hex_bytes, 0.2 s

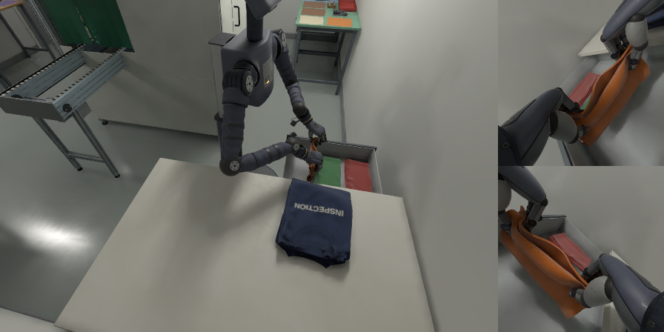R 336 937 815, 21 98 1, 98 -21 1, 4, tips 23 31 126, 21 52 126, 2 47 126, -12 44 120, -27 49 109. L 373 938 982, 17 98 -13, -77 21 60, 5, tips 11 -31 125, 22 -50 126, 1 -51 126, -12 -46 121, -28 -87 110. Base. Camera 1767, -1 75 66, 100 1 0

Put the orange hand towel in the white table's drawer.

8027CB8E78217EE7F5FFF80080080080080080080080080080080080080080080080A8348E67EB7F5801FFF800800800800800800800800800800800800800800800800800800
